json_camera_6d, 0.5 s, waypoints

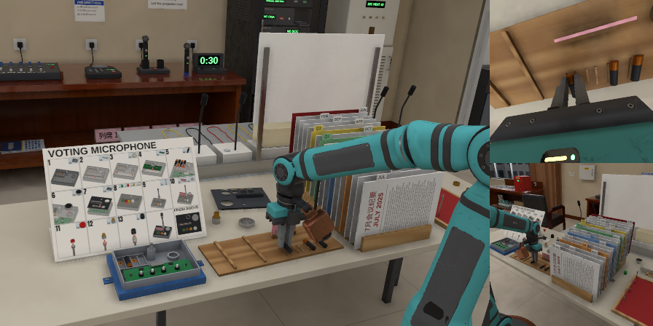R 111 223 1371, -7 93 36, 90 -10 42, 13. Base. Camera 737, 7 -93 -37
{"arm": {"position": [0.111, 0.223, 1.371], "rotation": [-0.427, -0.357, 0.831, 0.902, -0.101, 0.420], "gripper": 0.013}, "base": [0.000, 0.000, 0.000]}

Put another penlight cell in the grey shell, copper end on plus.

{"arm": {"position": [0.060, 0.135, 1.317], "rotation": [0.169, -0.351, 0.921, 0.984, 0.120, -0.134], "gripper": 0.009}, "base": [0.000, 0.000, 0.000]}
